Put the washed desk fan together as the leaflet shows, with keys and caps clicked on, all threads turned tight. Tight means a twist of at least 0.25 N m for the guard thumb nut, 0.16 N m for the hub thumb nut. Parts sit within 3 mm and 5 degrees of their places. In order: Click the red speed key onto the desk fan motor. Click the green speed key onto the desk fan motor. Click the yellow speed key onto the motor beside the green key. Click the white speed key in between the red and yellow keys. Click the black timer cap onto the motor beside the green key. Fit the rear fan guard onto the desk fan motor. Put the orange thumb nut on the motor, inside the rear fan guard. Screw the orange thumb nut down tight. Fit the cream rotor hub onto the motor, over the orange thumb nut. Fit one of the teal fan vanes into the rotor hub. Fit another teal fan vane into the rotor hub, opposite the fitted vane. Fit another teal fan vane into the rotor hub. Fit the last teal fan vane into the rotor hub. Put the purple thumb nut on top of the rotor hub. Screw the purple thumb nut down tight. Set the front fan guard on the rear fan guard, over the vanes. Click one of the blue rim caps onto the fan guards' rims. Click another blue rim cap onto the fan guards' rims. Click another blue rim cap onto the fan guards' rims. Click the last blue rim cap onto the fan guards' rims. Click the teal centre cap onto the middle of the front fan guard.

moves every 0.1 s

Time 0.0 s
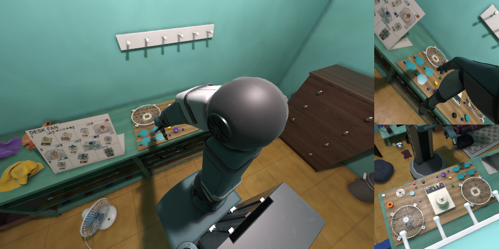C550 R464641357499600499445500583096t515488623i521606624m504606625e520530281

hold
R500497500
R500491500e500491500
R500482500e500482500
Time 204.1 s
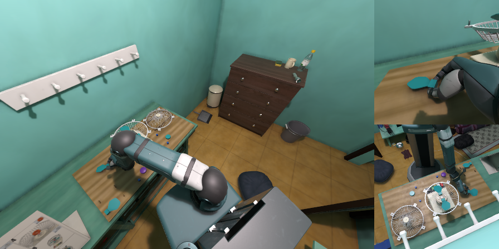C550 R362713334431566471461500592012t515528625i515566626m506544573e443600311

Rm500500497
hold
hold
R496499497504495492500i501495499m500500498
R493498493508489484500
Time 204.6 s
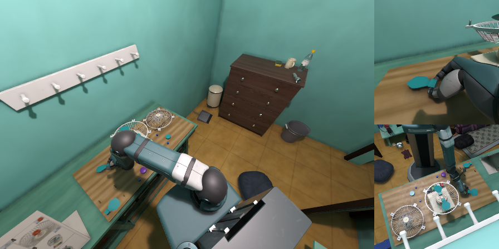C550 R362713334435570470458499591011t515528624i515566626m507544570e443599311

R491497490511484479500
R491497490513480478500
R490497490515477479500
R491497489516475481500
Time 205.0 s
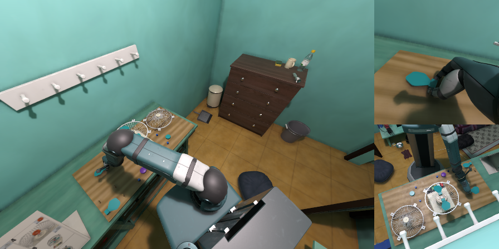C550 R359713331462588472439499579011t515528624i515566626m507544568e443594308

R492498489516475484500
R492499489516474487500
R493499489517472489500
R494499489517472491500
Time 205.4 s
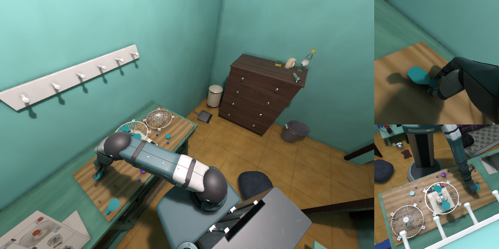C550 R357713327491599486414500551011t515528624i515566626m507544568e442594305

R495500490516475493500
R496500492513480496500t500503499i500496499
R498500496507489498500t500501500i500499500
Rt500499500i500501500
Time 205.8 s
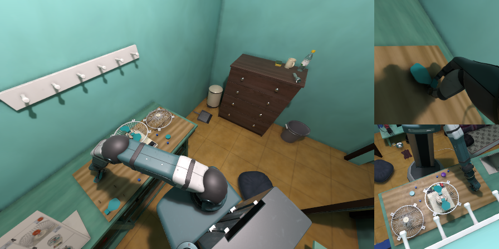C550 R356713324501600506402500520012t515528624i515566626m507544568e441595303

R500500499t500497500i500504500
R500500499500500500500t500495500i500505500
Rt500492500i500508500m500500502
Rt500495500i500505500
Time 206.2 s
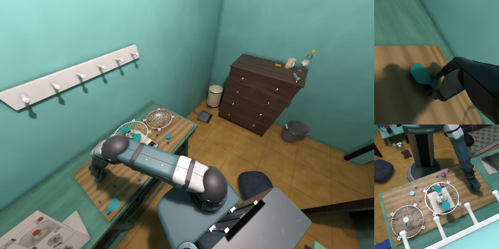C550 R356713324502600506402500519019t515523625i515571626m507544569e441595303

Rm500500505
hold
hold
hold
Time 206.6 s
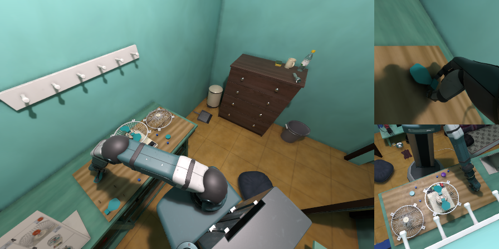C550 R356713324502600506402500519023t515521624i515574626m507544573e441595303

Rm500500501
Ri500499500
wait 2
R500499500499502501500
R501499500497504501500t501506500i500493500
hold
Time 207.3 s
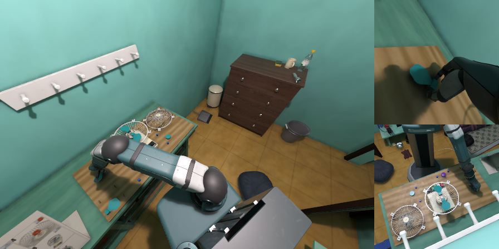C550 R356713324501600504402500522022t515521625i515572626m507544574e441595303

Ri500493500
Rt500505500i500493500
Rt500504500i500493500
Rt499500500i500497499
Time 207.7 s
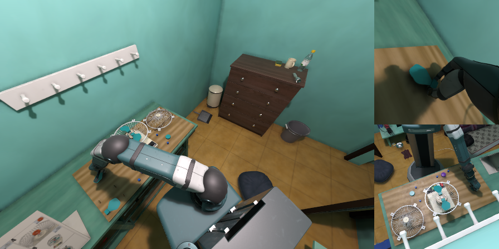C550 R356713324501600504403500523013t515527625i515565626m507544574e441595303

Rt500507498i501491497m500500499
Rt501515495i502485494m500500497
Rt502521493i503481493
Rm500500497
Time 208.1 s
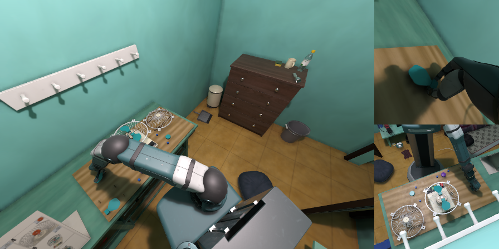C550 R356713324501600504403500523011t515527624i515562625m507544572e441595303

Rt502520494i503481494m500500497
Rm500500497
Ri503481493m500500497
R500498500
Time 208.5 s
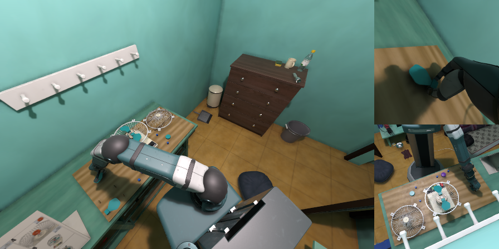C550 R356713324501600504403500523011t515528624i515563626m507544569e441595303

R500491500m500500497
R501482501
R503470505500501500500
R507460511500502500500m500500497
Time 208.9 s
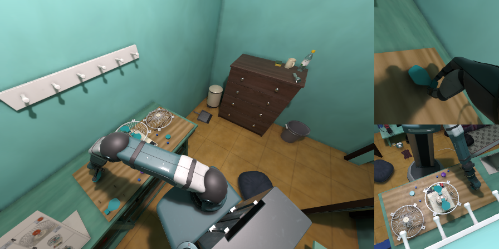C550 R356706324501600504403500523011t515527624i515562625m507544566e443589303

R514454521500504499500
R521453530499506499500
R527456538499508499500
R531462543500509499500
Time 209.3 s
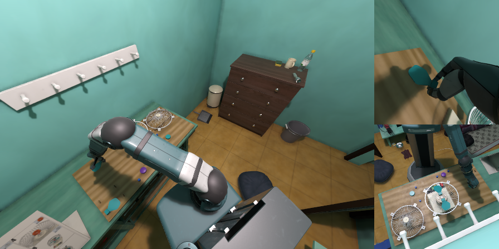C550 R364687336501600503405500531011t515527624i515562625m507544563e452573306

R533469547500509498500
R534474550500510498500
R536478552500511499500
R536482553500511499500
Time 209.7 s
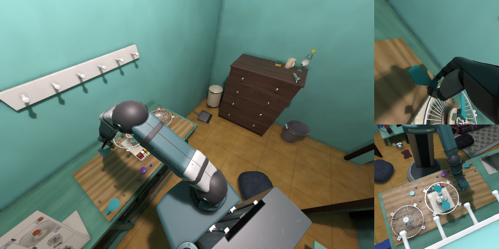C550 R378675355503600502410502544011t515527624i515562625m507544563e462564313

R537489552500511499500
R535496550500510499500
R527504539500508499500
R518510526500505499500
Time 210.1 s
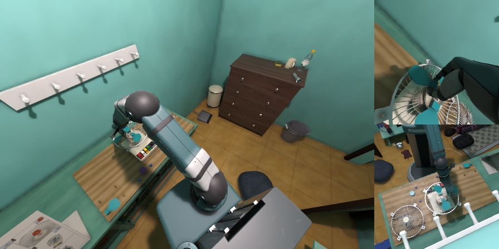C550 R391673375504600501417503556011t515527624i515562625m507544563e468562320

R509509513
R504504506
hold
hold
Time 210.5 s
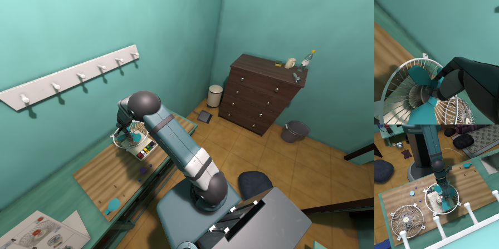C550 R393675378505600501419503558011t515527624i515562625m507544563e468564322

R500504500501500501500
R500508500502499502500
R500509500
R500507500
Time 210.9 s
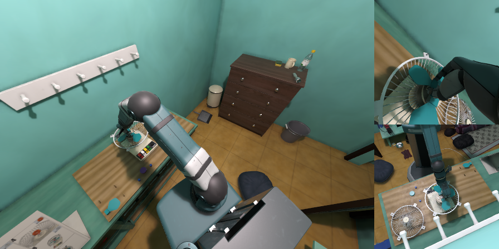C550 R393678378503600503418501557011t515527624i515562625m507544563e467565323

R500504500500500500500
hold
hold
hold
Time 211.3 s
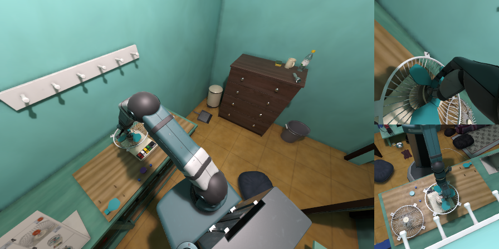C550 R393679378504600503418501557011t515527624i515562625m507544563e467565323

hold
R501500500
hold
hold
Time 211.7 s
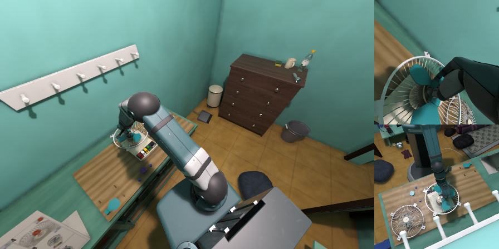C550 R393679378504600503418501557011t515527624i515562625m507544563e467565323

R500502500
R500506500t502517495i503484495m500501499
R501506501t501507498i501493498
Rt500499500i500501500m500499500
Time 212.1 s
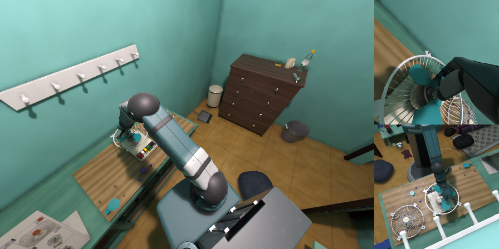C550 R393681378504600503418501557012t515527624i516563625m507545563e467566324

R500500500t500497500i500503500m500499501
R500500500t500496500i500504500
Rt500496500i500504500
Rt500498500i500504500m500500501
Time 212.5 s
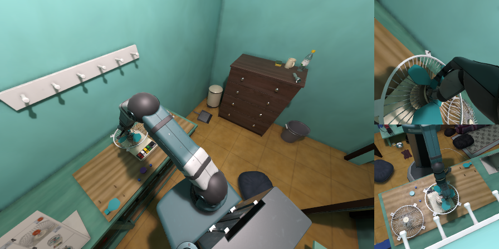C550 R393681378504600503418501557017t515523624i515567626m507544564e466566324

Ri500503500m500499505
Rt500501500m500499507
Rm499499507
Rm499501506
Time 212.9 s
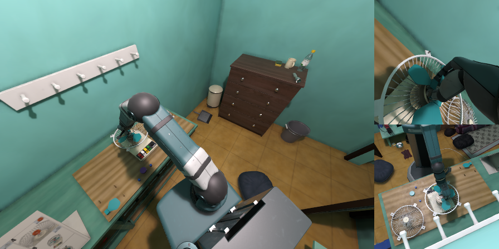C550 R393681378504600503418501557018t515523624i515570626m507543570e466566324

R500496500m500500502
R500492500m500500502
R500489500m500500502
R501490500
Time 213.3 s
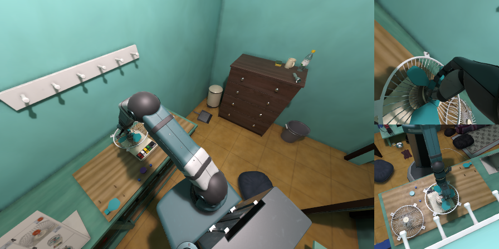C550 R393678378503600503418501557018t515523624i515570626m506543573e467565323

R501493500m500501501
R500497500
hold
hold
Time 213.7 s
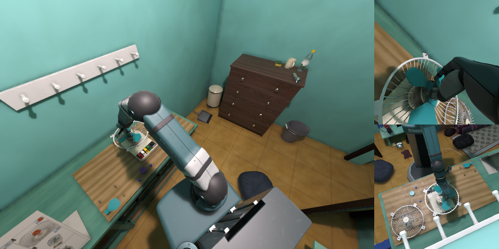C550 R393676378504600503418501557018t515523624i515570626m506543574e468564322

R500491492499500501500t500497500i500503500
R500484482499501502500
R500486466498501504500
R500495452497501505500
